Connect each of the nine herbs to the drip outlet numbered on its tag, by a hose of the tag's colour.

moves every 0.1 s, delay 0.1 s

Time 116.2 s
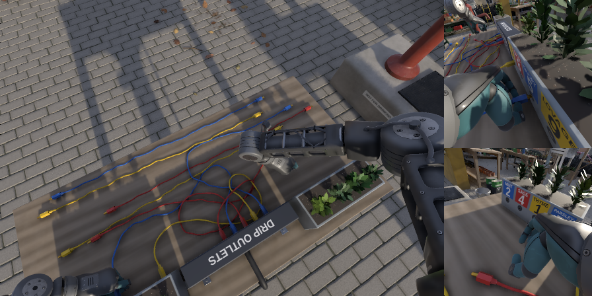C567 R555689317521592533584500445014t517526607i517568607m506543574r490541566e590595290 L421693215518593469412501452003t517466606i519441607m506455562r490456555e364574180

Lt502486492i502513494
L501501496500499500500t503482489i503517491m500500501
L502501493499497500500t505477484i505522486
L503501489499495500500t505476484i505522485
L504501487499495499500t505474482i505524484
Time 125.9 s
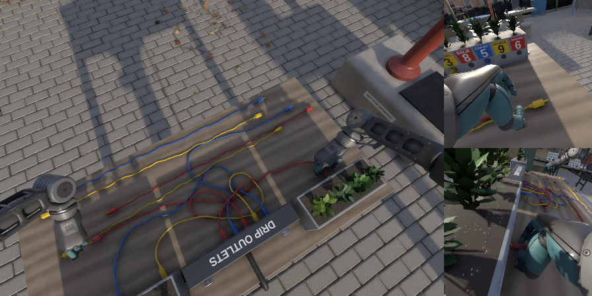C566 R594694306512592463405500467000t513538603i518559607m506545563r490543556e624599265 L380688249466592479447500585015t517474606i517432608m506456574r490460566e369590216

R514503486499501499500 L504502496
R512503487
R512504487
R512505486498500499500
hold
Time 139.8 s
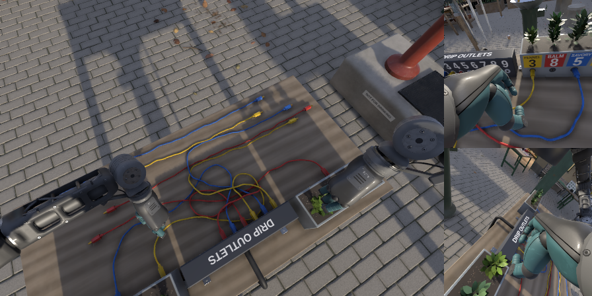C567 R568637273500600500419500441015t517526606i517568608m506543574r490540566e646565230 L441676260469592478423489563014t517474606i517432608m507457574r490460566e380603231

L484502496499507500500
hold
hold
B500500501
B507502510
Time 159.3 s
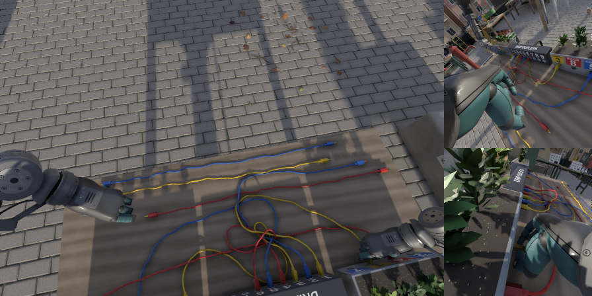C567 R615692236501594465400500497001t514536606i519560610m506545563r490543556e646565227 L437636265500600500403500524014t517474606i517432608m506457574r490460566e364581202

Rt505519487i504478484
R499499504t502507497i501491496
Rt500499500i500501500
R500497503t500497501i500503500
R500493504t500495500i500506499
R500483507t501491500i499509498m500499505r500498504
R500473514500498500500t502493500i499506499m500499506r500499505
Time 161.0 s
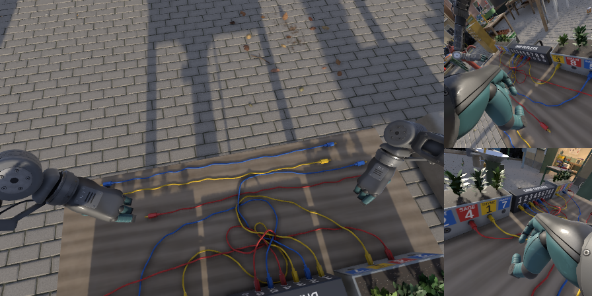C567 R616674283525593474429500430015t517526606i517568608m506544574r490540566e642579244 L437636266500600500403500524014t517474606i517432608m506457574r490460566e364581202

R503502539500472498500e481519531
R504504537500472499500
R505509534500471499500
R505514530500471498500
R505520526500472498500
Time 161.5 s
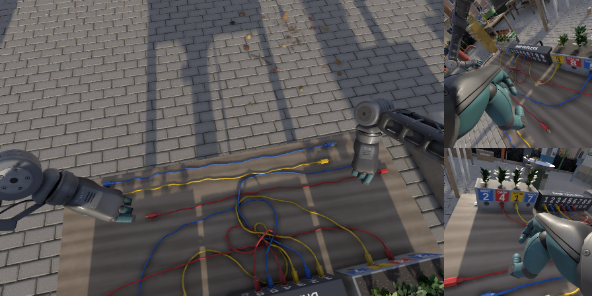C567 R618676302535593490472500404015t517526606i517568608m506544574r490540566e632589259 L437636266500600500403500524014t517474606i517432608m506457574r490460566e364581202

R506523524500472499500
R507525523501472499500
R507523521501473499500
R505515513501482499500
R502506505
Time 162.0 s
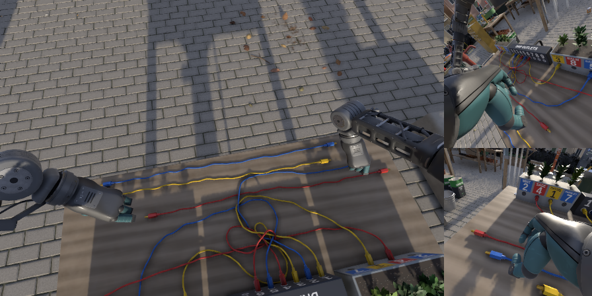C567 R622687315538592508519500402015t517526606i517568608m506544574r490540566e624596267 L437636266500600500403500524014t517474606i517432608m506457574r490460566e364581202

hold
hold
hold
R500500500
R506505500
R516514501499499500500
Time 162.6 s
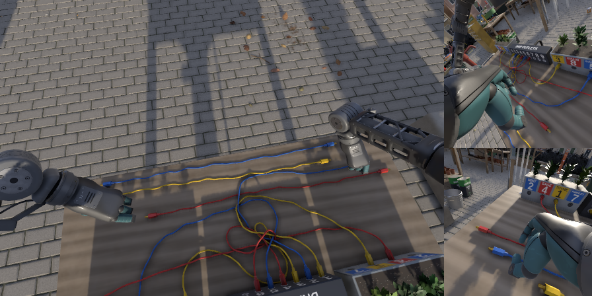C567 R622688315538592509522501402015t517526606i517568608m506544574r490540566e623596267 L437636266500600500403500524014t517474606i517432608m506457574r490460566e364581202

R522520501499498500500
R521521502500498500500
R515520501500498500500
R508518501
R503515501
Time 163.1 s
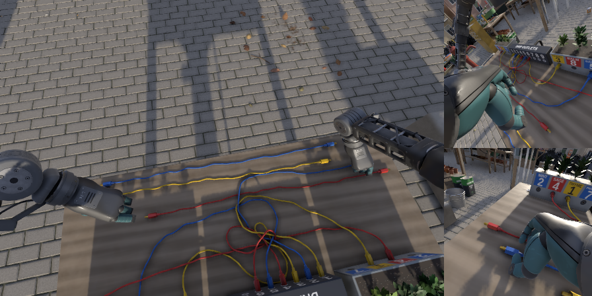C567 R631697316538592509524500403015t517526606i517568608m506544574r490540566e621600268 L437636266500600500403500524014t517474606i517432608m506457574r490460566e364581202

R501511501
R500506500
R500502500
hold
hold
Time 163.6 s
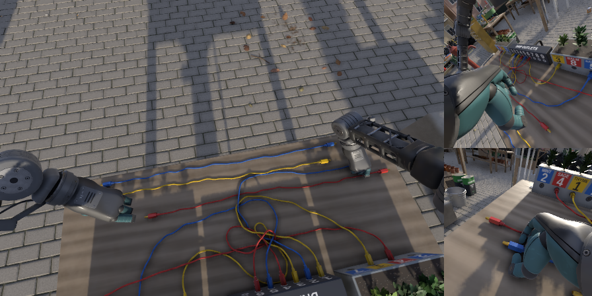C567 R631701316538592510525500403014t517527606i518568607m506544574r490540566e618603269 L437636266500600500403500524014t517474606i517432608m506457574r490460566e364581202

Rt500504500i500495500
R501501500
hold
R500501499t500502501i500496501
Ri500496501
R499501500t500502500i501495500
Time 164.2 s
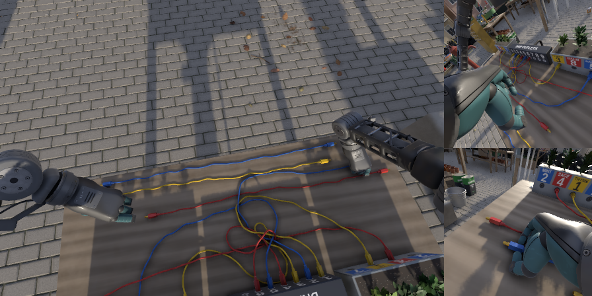C567 R632701316538592509525500403008t518531606i518562608m506544574r490540566e618603269 L437636266500600500403500524014t517474606i517432608m506457574r490460566e364581202

R499501500t500503500i501495500
Rt500502499i500497499
Rt500509496i501492495m500500498r500500498
Rt502515492i503486491m500500497r500500497
Rm500500497r500500497
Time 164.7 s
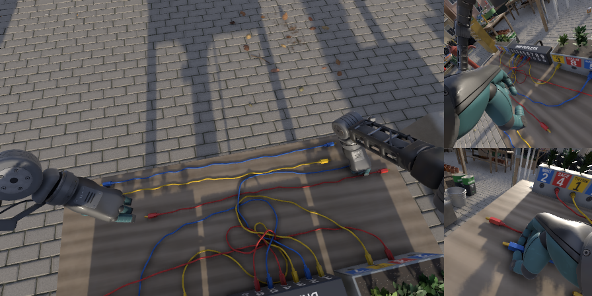C567 R632701316538592510525500403004t518532606i518558607m506544573r490541565e618603269 L437636266500600500403500524014t517474606i517432608m506457574r490460566e364581202

R499499500t501511495i502491497m500500497r500500497
R499498500t500508497i501494499m500500497r500500497
Rm500500497r500500497e500496502
Ri501493497m500500497r500500497
hold
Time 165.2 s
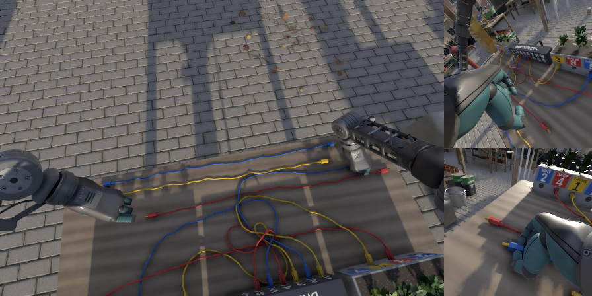C567 R631701316537592510525500403003t517533607i519558608m506544568r490541560e618602269 L437636266500600500403500524014t517474606i517432608m506457574r490460566e364581202

Rm500500497r500501497
hold
Rm500500497
R499494500m500501498r500501499
R497483498500501500500
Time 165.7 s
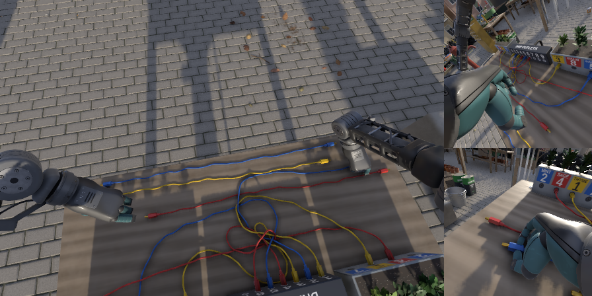C567 R631701316537592509525500403003t517533607i520558607m506544564r490542556e618602269 L437636266500600500403500524014t517474606i517432608m506457574r490460566e364581202

R498473492500506500500
R502467482500515500500
R506465472500523500500t502509495i500492496r500501500
R508466468500526500500t503511494i501490495
R509470467500527501500t503513492i502489494
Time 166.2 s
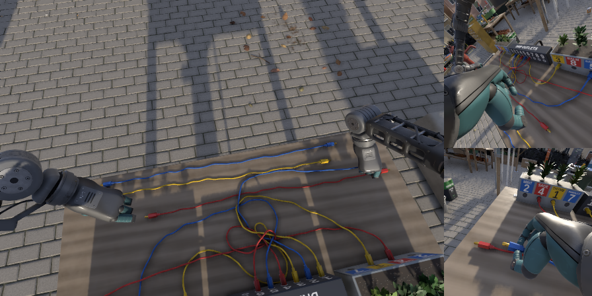C567 R632686308539592501502501400003t518533607i518558607m506545563r490543556e627594264 L437636266500600500403500524014t517474606i517432608m506457574r490460566e364581202

R509476468499527501500t502514491i502488493
R509483468499528501500t502516490i502486492
R509491468499528500500t502517490i502485492
R509496467500527500500
R509499468500527501500t501513493i502488494m500500499
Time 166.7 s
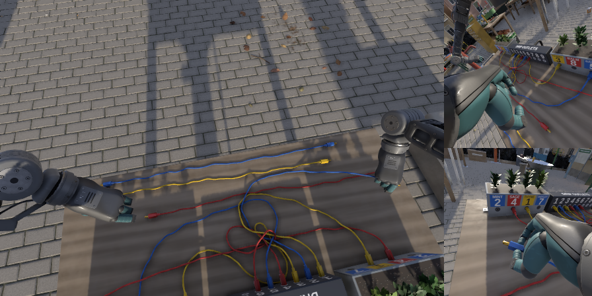C567 R636677291535592483455500410002t519534606i519558607m506545563r490543556e637585252 L437636266500600500403500524014t517474606i517432608m506457574r490460566e364581202

R509501468500527501500t501510495i500491496r500500499
R509504468500527501500t501509495i501492496
R509508468500526500500t501507496i501494497
R509511469500525500500i501493497
R508513471500523501500
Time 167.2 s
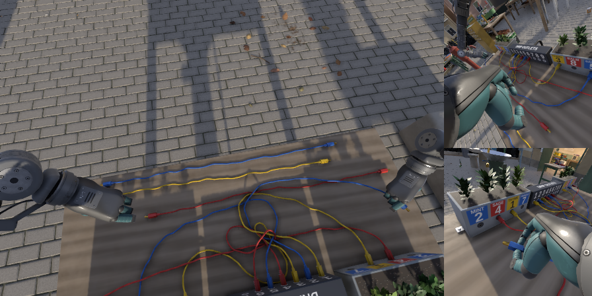C567 R640679274523592469420501440003t518534606i518559607m506545562r490543555e643577241 L437636266500600500403500524014t517474606i517432608m506457574r490460566e364581202

R508514474500522501500
R507514476501520501500r500500501
R507514476501520500500
R507515476500517500500
R506518479500511500500
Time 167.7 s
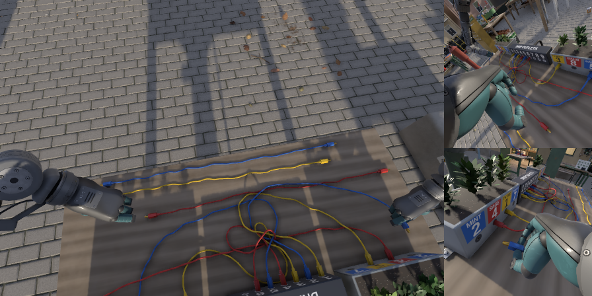C567 R643686260510593464403500474003t518534606i518559608m506545562r490543556e645573236 L437636266500600500403500524014t517474606i517432608m506457574r490460566e364581202

R503516485500505500500
R501509493
R501502498
hold
hold
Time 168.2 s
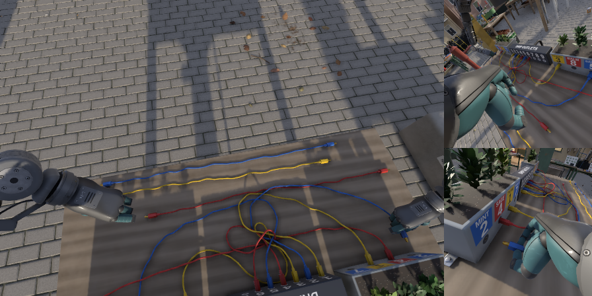C567 R645691255508593463402500481003t518534606i518559608m506545562r490543556e645574236 L437636266500600500403500524014t517474606i517432608m506457574r490460566e364581202

R501504491501500501500
R504507483502500501500
R505506479
R504503482
R502501487
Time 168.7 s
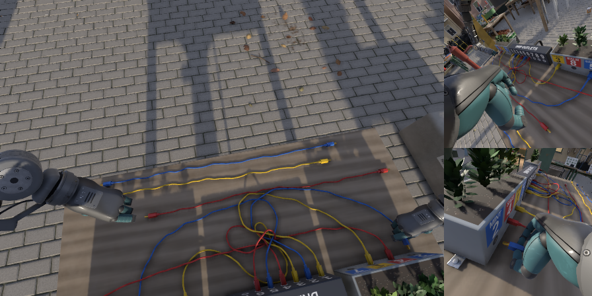C567 R646693249507593465402500481003t518534606i518559608m506545562r490543556e645573235 L437636266500600500403500524014t517474606i517432608m506457574r490460566e364581202

R502500490
R502500491
R502500492
R501500494
Rt502509496i502491496
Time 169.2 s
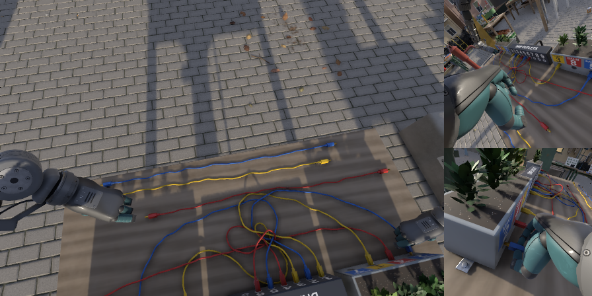C567 R646693245507593465402500481003t518534606i518559608m506545562r490543556e645572234 L437636266500600500403500524014t517474606i517432608m506457574r490460566e364581202

R501500496499500500500t502511494i502489494
Rt502512493i502488493
Rt503514492i503486493
R502500496t504518489i504482490m500500501
R504501494500503500500t504524484i505478485
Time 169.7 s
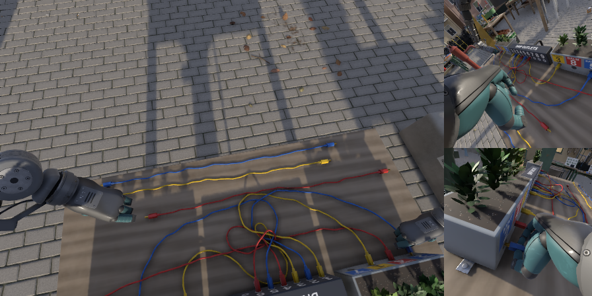C567 R646693244507593464402500481002t517534605i518558607m506545562r490543556e645572233 L437636266500600500403500524014t517474606i517432608m506457574r490460566e364581202

R506501491499506500500i505477484
R506500488499506500500t505525483i506476483
R506500486498504500500
R507500484498505500500
R508500480497507500500
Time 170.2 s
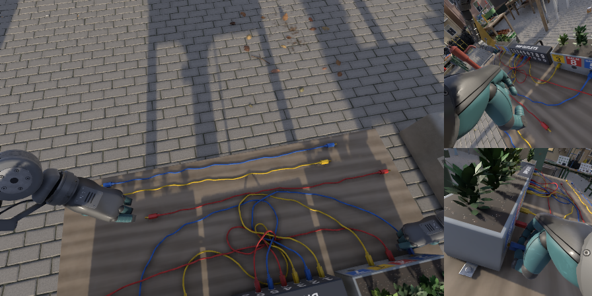C566 R647693243503593464401499489001t517536605i518558607m506545563r490543556e646572233 L437636266500600500403500524014t517474606i517432608m506457574r490460566e364581202

R509500480497505499500
R509501481497502499500t506524484i506475482
R509500481
R508499481498501500500
R508498481
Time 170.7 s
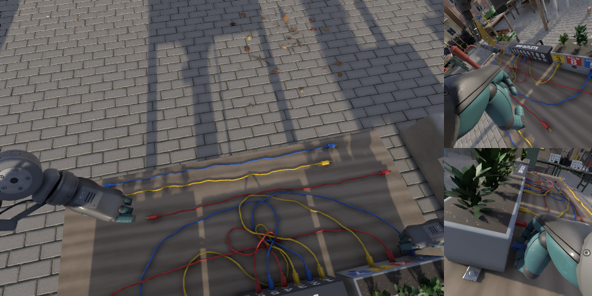C566 R648693241501592462400499496000t513537604i518559608m506545563r490543556e646572233 L437636266500600500403500524014t517474606i517432608m506457574r490460566e364581201

R507498480
R507499480499500499500
R507501479
hold
hold
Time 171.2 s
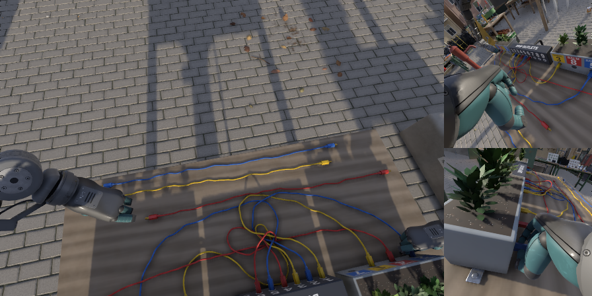C566 R648693240500592462400499498000t512538603i518559608m506545563r490543556e646572232 L437636266500600500403500524014t517474606i517432608m506457574r490460566e364581201

hold
R502500495499500500500
R499500505500500500500
R498500506
hold
Rt506521487i505477484m500500499
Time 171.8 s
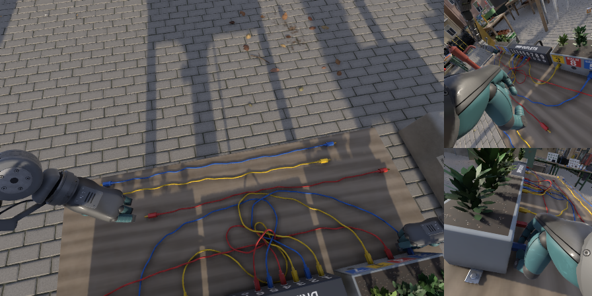C567 R648693242500592461400500498000t514537604i518559608m506545563r490543556e645572234 L437636265500600500403500524014t517474606i517432608m506457574r490460566e364581202

Rt507523485i506475482
Rt505518489i504480487
Rt502507497i501492497m500500501
R499499503t500499500i500501500m500500501
R499495504t500497500i500503500
R499490506t500495499i500504499
R499481510t501491500i499508498m500499505r500498504
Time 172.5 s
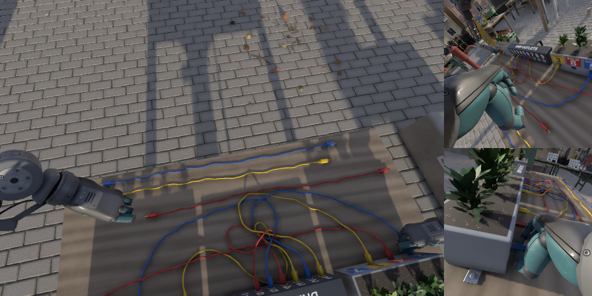C567 R647693242500592462400499498004t514534605i518561609m506545563r490543556e645571233 L437636266500600500403500524014t517474606i517432608m506457574r490460566e364581202

R498473516500498500500t503493501m500498507r500499505
R488470528500490500500t503496502i499503500m500499507r500499505
R478473540500482500500m500500506r500499505
R469478548500477500500r500499505
R466481551500474500500r500499504
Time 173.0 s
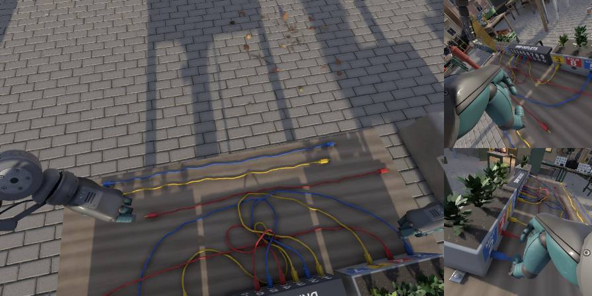C567 R643680253505593463401499486015t517526606i517568607m506543571r490541562e646565232 L437636266500600500403500524014t517474606i517432608m506457574r490460566e364581202

R465486551500473500500m500500501
R465491551500473499500
R465496551500473499500
R465498551500473499500e482535538
R466500551500473500500e477531541
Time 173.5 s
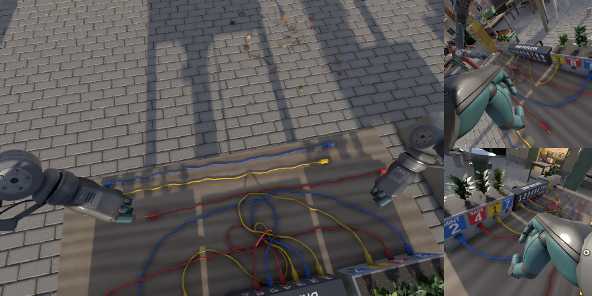C567 R626674280522593469418500442015t517526606i517568607m506543574r490540566e643578242 L437636266500600500403500524014t517474606i517432608m506457574r490460566e364581202

R466500552500473500500
R466503550500473499500
R465504550501473499500
R465505550501473499500
R468504547500474499500
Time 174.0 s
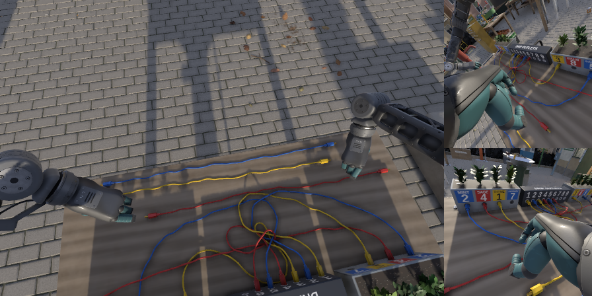C567 R609675306534593483454500411015t517526606i517568607m506543574r490540566e627593264 L437636266500600500403500524014t517474606i517432608m506457574r490460566e364581202

R479503530500483499500
hold
hold
hold
hold
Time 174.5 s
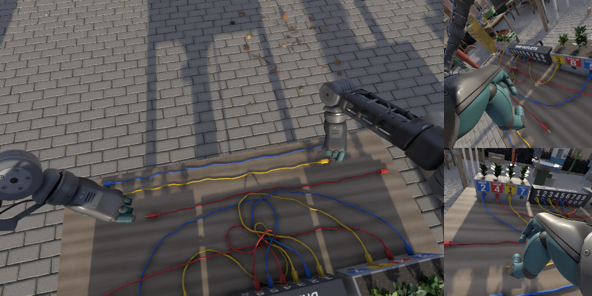C567 R601676320538592491477500403015t517526606i517568607m506543574r490540566e615598275 L437636266500600500403500524014t517474606i517432608m506457574r490460566e364581202

R499500500
hold
hold
R499501500
hold
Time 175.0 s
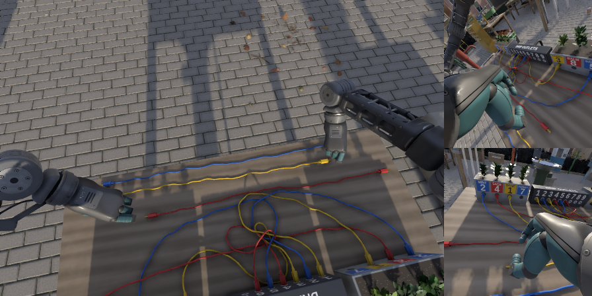C567 R601676319538592492477501403015t517526606i517568607m506543574r490540566e615598274 L437636266500600500403500524014t517474606i517432608m506457574r490460566e364581202

hold
hold
B504500500
B516500500
B531500500
B540500500
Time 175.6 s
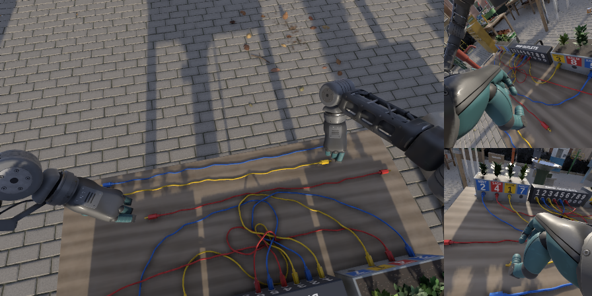C567 R601676319538592491477500403015t517526606i517568607m506543574r490540566e615598273 L437637265500600500403500524014t517474606i517432608m506457574r490460566e364581201

B537500500
B523500500
R501501496
hold
hold
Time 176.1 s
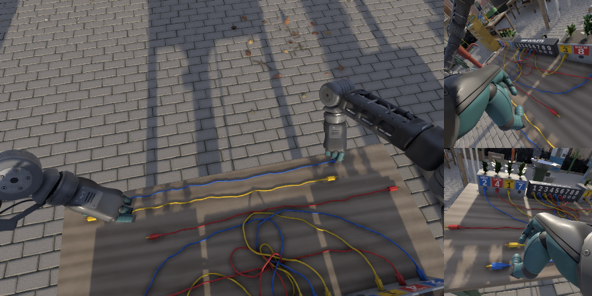C567 R600676320538592492477500403015t517526606i517568607m506543574r490540566e615598275 L437636266500600500403500524014t517474606i517432608m506457574r490460566e364581202

hold
hold
hold
R500501499500499500500
R500508499500492500500
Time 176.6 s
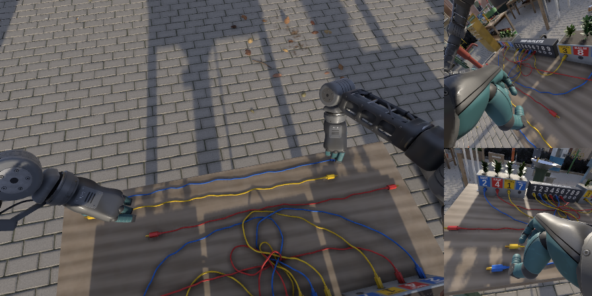C567 R600676319538592492477501403015t517526606i517568607m506543574r490540566e615598274 L437636266500600500403500524014t517474606i517432608m506457574r490460566e364581202

R500516499500484500500
R499521498499479500500
R499521498500479500500
R500521498500479499500
R501519497500481499500
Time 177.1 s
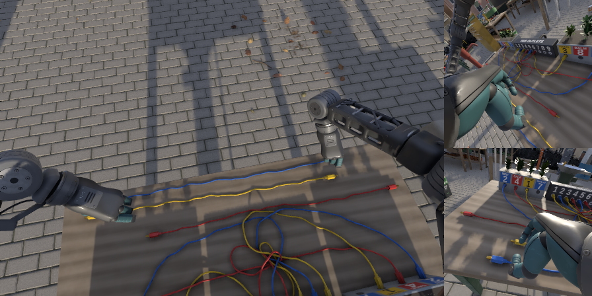C567 R600684319539592503506500400015t517526606i517568607m506543574r490540566e614600274 L437636266500600500403500524014t517474606i517432608m506457574r490460566e364581202

R500512498500487500500
hold
R500500501
hold
R501502501
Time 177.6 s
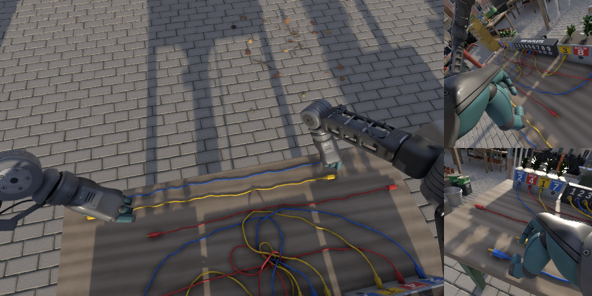C567 R601689319538592508522500402015t517526606i517568607m506543574r490540566e613602274 L437636266500600500403500524014t517474606i517432608m506457574r490460566e364581202

R510509503500502500500
R519517505500503500500
R521520505500503500500
R517520504500503500500
R510519503
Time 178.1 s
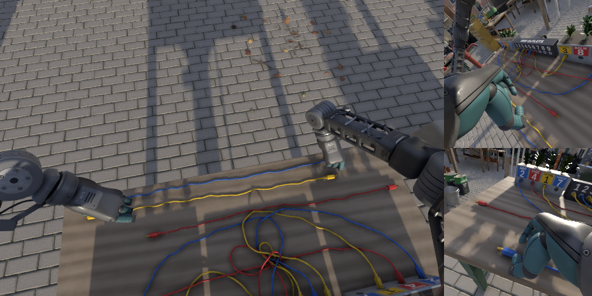C567 R607695321538592507518500402015t517526606i517568607m506543574r490540566e611604274 L437636266500600500403500524014t517474606i517432608m506457574r490460566e364581202

R505516501
R501512500
R501508500
R500504500
hold
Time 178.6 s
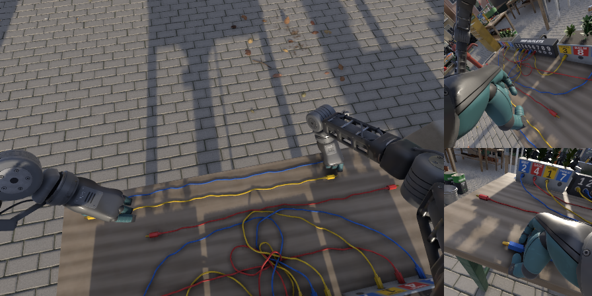C567 R609701321539592506517500401014t517527606i517568607m506543574r490540566e607607275 L437636266500600500403500524014t517474606i517432608m506457574r490460566e364581202

hold
R500502500t500504501i500496501
R501501500
R500501499i500495500
Rt500503500i500495500
Ri501495500
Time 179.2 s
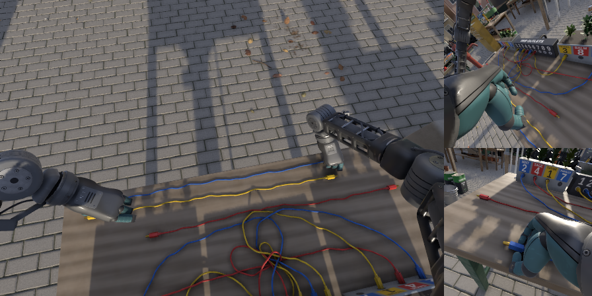C567 R609701321538592507517500401008t517530606i518563608m506543574r490540566e607607275 L437636266500600500403500524014t517474606i517432608m506457574r490460566e364581202

Rt500498500i501495500
Rt500500499i500498499
Rt500508496i501492495m500500498r500500498
Rt501516493i502487492m500500497r500500497
Rm500500497r500500497
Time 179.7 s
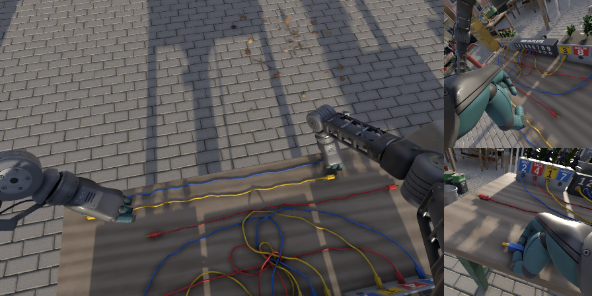C567 R609701321538592507517500401004t518532605i519558606m506543573r490540565e607607275 L437636266500600500403500524014t517474606i517432608m506457574r490460566e364581202

Rt501511495i501491497m500500497r500500497
R499498500t501507498i501494499m500500497r500500497 L498503501499502500500
R497488500t501507497m500500497r500500497 L490517507497511501500
R494475500500503500500i501493497m500500497r500500497 L482532513494520503500
R489460506500512500500m500500497r500501497 L478540518492526504500
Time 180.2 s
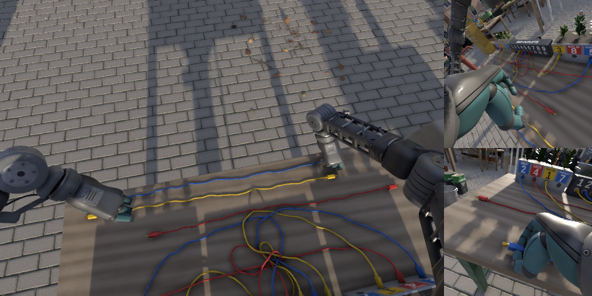C567 R608699321538592506517500401003t518533606i518558607m507543568r490540560e608607275 L434641267499600497406500533014t517474606i517432608m506457574r490460566e365583204

R484451510500522500500m500500497r500501497e503483508 L478542518492527505500
R481450509500528500500t501509495i502491496 L477542518492528506500
R482454503500529500500t501511494i502490495m500501498r500501499 L476542517493528507500
R485465488500529501500t501513493i502488494r500501499 L477542517494527507500
R488476474500529501500t501514491i502487492m500501499r500501499 L477543516494527507500e525515535
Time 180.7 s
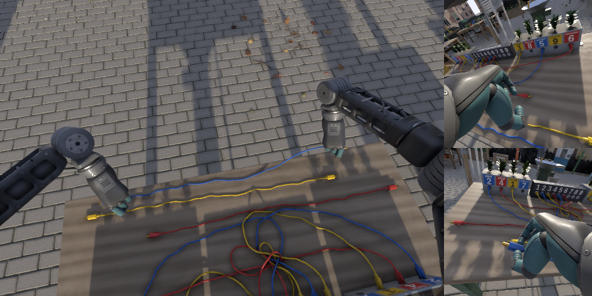C567 R600675323538592491476501403003t518533606i519558607m507544564r490542557e612599277 L422662276486598487432500573014t517474606i517432608m506457574r490460566e374596224

R491489458499530501500t502516490i503485491m500501499 L478543515495527508500e526512534
R493497449499530501500 L478543515496528509500
R495502443500528501500t503516491 L477542515497528509500
R497504443500525501500 L478540514498526509500
R498506448500521501500 L486526510499517506500
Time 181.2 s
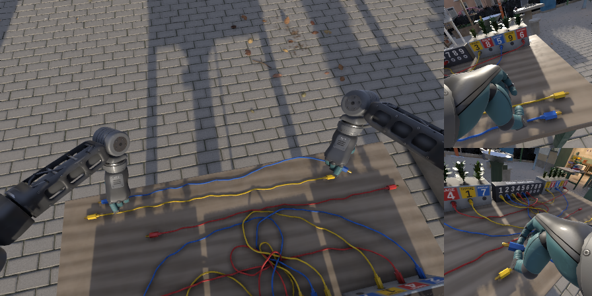C567 R595671300529592475432501426002t517534606i520558607m507545563r490543556e629594262 L410684283466594490473501596014t517474606i517432608m506457574r490460566e387603240

R499508454500517501500 L494510504
R500509460500513501500
R501509464499510501500t503514492i502486492
R502509468500508501500t503512493i502488493r499501500
R502509469500508500500t502508496i501492496m500500499r499501499 L500500501
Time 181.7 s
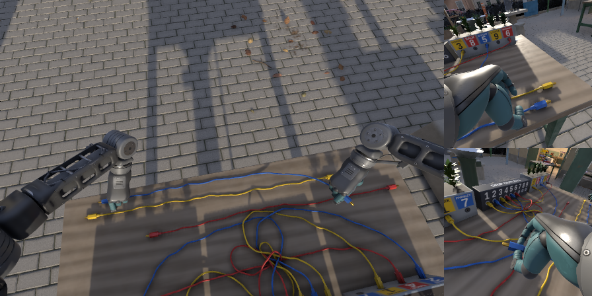C567 R595675278521593468416500446003t518534606i519558607m507545562r490543556e640584246 L407688285462592493483500598014t517474606i517432608m506457574r490460566e391605243

R502509469500508500500t502506497i499493497
R502509470500507500500
R502508470500507501500m500500501
R502508470500507501500
R502508470500507500500
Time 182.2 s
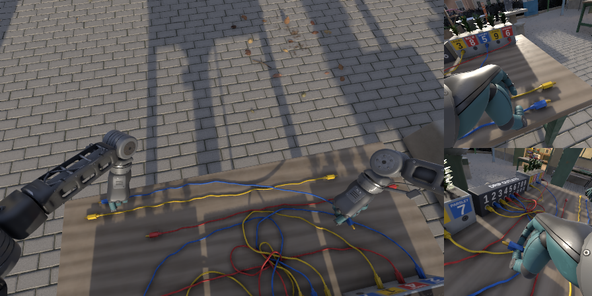C567 R596679262516593466409500457003t519533606i519558607m507545562r489544555e644576239 L407688285462592493483500598014t517474606i517432608m506457574r490460566e391605243

R502508470500507500500
R502508470500507500500
R502508470500507501500
R502508470500507501500
R502508469500508500500
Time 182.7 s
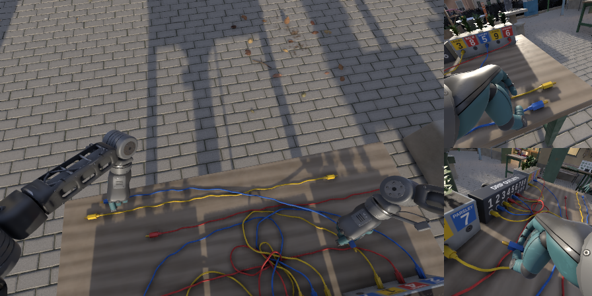C567 R597683247512593464405500469004t519533606i519558607m507545563r489544555e645568234 L407688285462592493483500598014t517474606i517432608m506457574r490460566e391605243

R501508470500507500500
R502509471500507500500
R502513473500505500500
R503516477500504500500
R501512486
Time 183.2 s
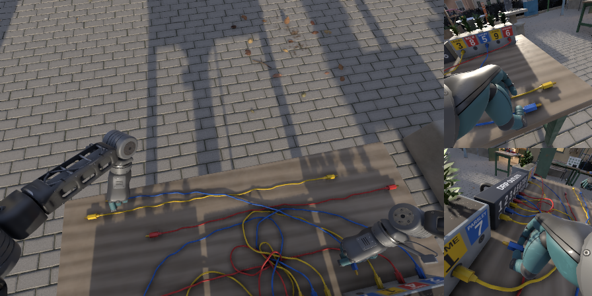C567 R597689232508593463402500480004t519533606i519558607m507545563r489544555e646565232 L407688285462592493483500598014t517474606i517432608m506457574r490460566e391605243

hold
R500500500
hold
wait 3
R500501499
R502504492501499501500
